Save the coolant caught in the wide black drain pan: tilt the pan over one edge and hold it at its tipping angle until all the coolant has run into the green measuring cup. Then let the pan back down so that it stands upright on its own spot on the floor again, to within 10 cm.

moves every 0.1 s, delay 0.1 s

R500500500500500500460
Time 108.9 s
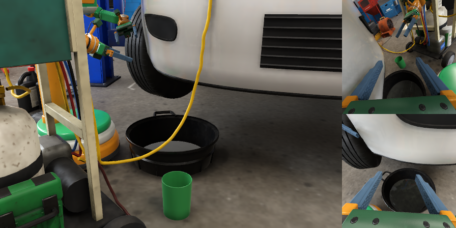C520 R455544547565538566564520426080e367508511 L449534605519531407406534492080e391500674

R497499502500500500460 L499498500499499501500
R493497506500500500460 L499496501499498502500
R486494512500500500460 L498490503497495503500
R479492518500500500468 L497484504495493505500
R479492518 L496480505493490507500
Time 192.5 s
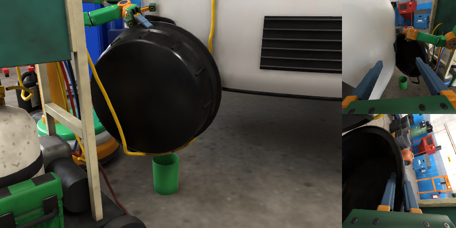C520 R485516495547526415471414458014e408508535 L446499611546518413412500453080e367481661

R499498500499500501500
hold
hold
hold
hold
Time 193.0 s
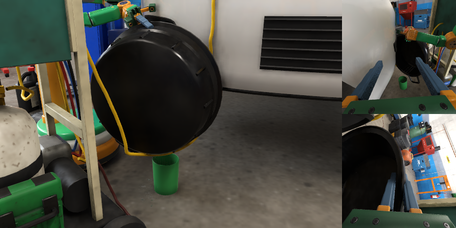C520 R485516495546527415472414458014e408508535 L446499611546518413412500453080e367481661

hold
hold
hold
hold
hold
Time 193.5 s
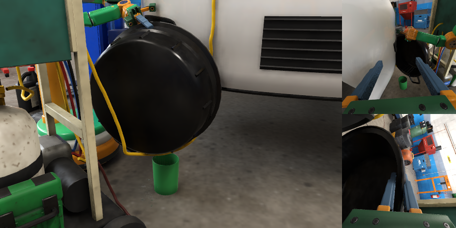C520 R485516495546526415471414458014e408508535 L446499611546518413412500453080e367481661

hold
hold
hold
hold
hold
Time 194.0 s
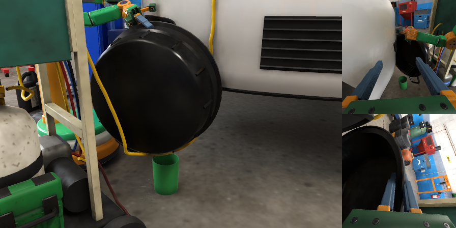C520 R485516495546526415471414458014e408508535 L446499611546518413412500453080e367481661

hold
hold
hold
R496498501499501499500
R492497501500502499500
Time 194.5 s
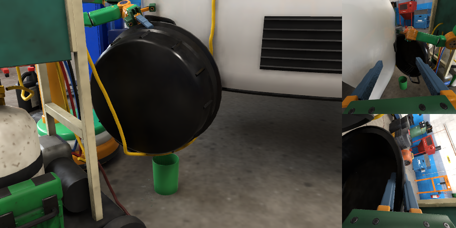C520 R485516495546526415471414458014e408508535 L446499611546518413412500453080e367481661

R486497502502504499500
R481496503503506498500
R476496503504507496500
R473496504505508496500
R472496505506508496500
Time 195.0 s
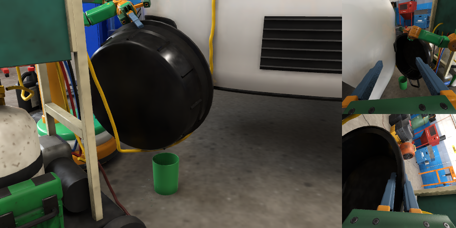C520 R474515497538534414463420452014e404510538 L446499611546518413412500453080e367481661

R472496505506508496500
R473497506506508495500
R474498507505508494500
R475499508506507494500
R475501509507507494500
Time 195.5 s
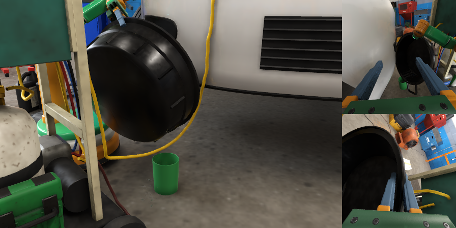C520 R461514500529543415450431448014e398511541 L446499611546518413412500453080e367481661

R476503510508506494500
R478505510508505493500
R479508511509504494500
R480509512508504494500
R484510512507503494500
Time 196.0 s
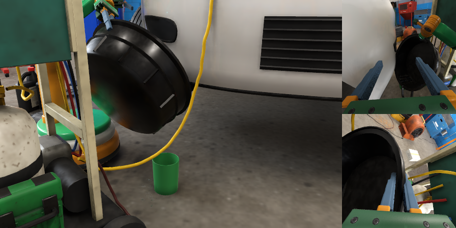C520 R449518506528553420438446443014e389511545 L446499611546518413412500453080e367481661

R487510510507503494500
R491507507506502496500
R495504505504500498500
hold
R500500501501500498500
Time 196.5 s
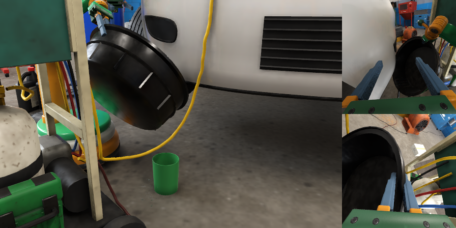C520 R445522509529557423434454441014e383511547 L446499611546518413412500453080e367481661

R500499501503500498500
hold
hold
hold
R499499501502500499500
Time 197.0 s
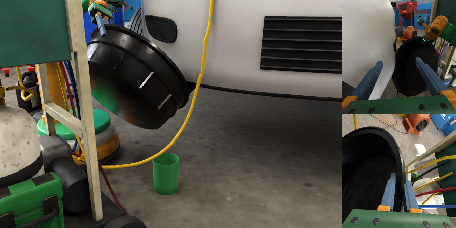C520 R446522509530557423434455441014e383511547 L446499611546518413412500453080e367481661

hold
hold
hold
R499500501502500499500
R500499501
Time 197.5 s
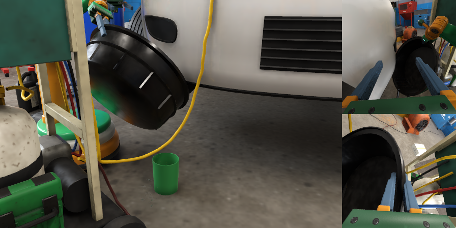C520 R445522509529559425434455440014e384511547 L446499611546518413412500453080e367481661

R500499500 L499502500
R499505501e500507500 L499507500e500507500
R499514502e501515501 L499514500e500515500
R500520501e500521501 L500521500e500521500
R500525500e497521499 L500526500e501524499
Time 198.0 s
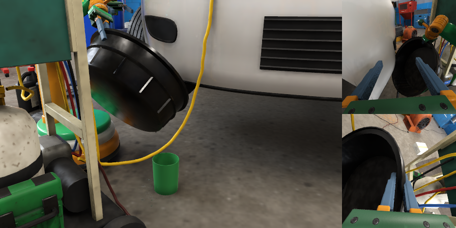C520 R446528509530557423433455441014e383516547 L445505611546518413412500453080e367487661

R499525501e498521499 L499526500e501524499
R499522501e500521501 L499523500e500522500
R500519501e500521501 L499521500e500521501
R499519500e500521500 L499521500e500521501
R499520501e500522500 L499521500e500521500
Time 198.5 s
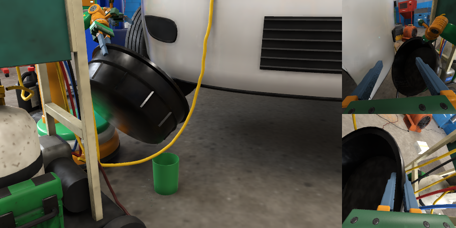C520 R445540509529557424433455441014e383528546 L445518611546518413412500453080e367499661

R500519501e501522501 L500520500e500521501
R500514500e503522502 L500515500e500519501
Re502514501 L499508500
R499501501 L499502500
hold
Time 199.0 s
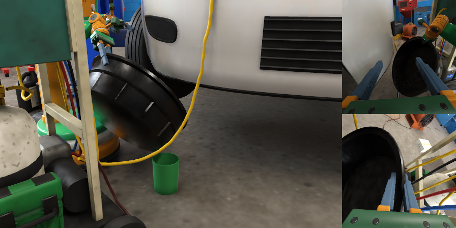C520 R445547509530558424433456440014e384536547 L445524611546518413412500453080e367506661

hold
hold
R501499504502499498500
R503499507
R506503514502499498500
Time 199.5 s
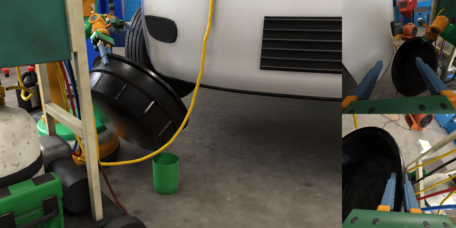C520 R446547510530557424433456440014e383536547 L445524611546518413412500453080e367506661

R509506519504499498500
R512508523505499497500
R514511524505498497500
R516515522505497497500
R518519519505497497500
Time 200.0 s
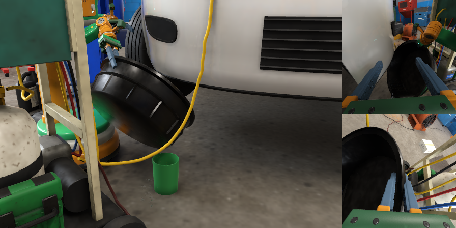C520 R453553521533558426432460438014e387535552 L445524611546518413412500453080e367506661

R518522517506497497500
R518522514506497497500e510501497
R516524512506497498500e511501492
R516524511504496498500
R516525512504494497500
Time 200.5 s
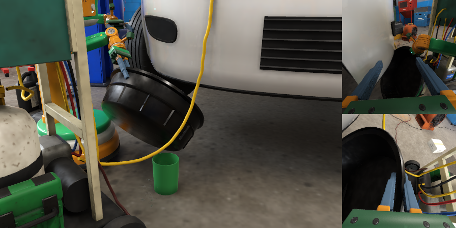C520 R463566528538560430434465434014e393536551 L446524611546518413412500453080e367506661

R515526512505493498500
R514525512506494499500
R514525513506494498500
R514525516507494497500
R512525517509494497500
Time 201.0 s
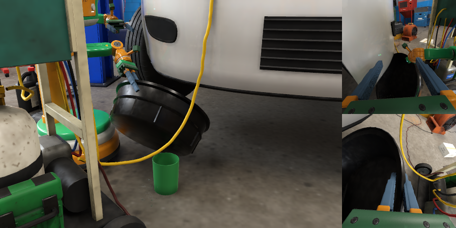C520 R471580534548562438441470425014e397535551 L446524611546518413412500453080e367506661

R511525516511495496500
R509526516512496495500
R507525515512498494500
R506524516512498495500
R506523516513498495500
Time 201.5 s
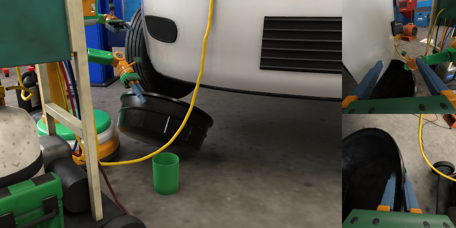C520 R476594542557566451445487418014e400535550 L446524611546518413412500453080e367506661

R505522515513499495500
R503520513513500495500
R502517511511500496500
R501512508509500497500
R501507505506500498500
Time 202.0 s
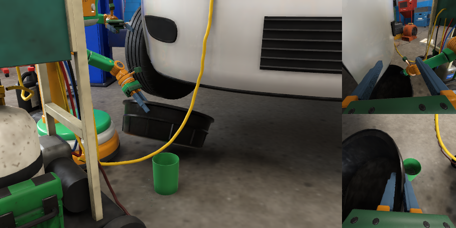C520 R479604547562569462445502416014e404534551 L446524611546518413412500453080e367506661

R500504503505500498500
hold
hold
hold
hold
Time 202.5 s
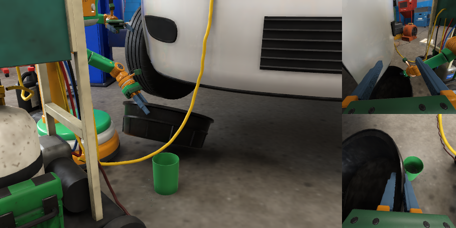C520 R478605548562569463445504416014e405534551 L446524611546518413412500453080e367506661

hold
R502500501505500498500
hold
hold
R500499502
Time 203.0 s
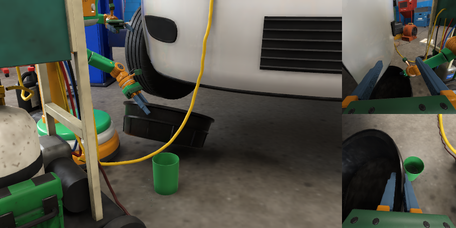C520 R479605548562569463445505417014e405534551 L446524611546518413412500453080e367506661

hold
hold
R500500501 L499501500
R500505501504500498500e500506498 L499505500e500506500
R501511501e500513497 L499511499e500512500
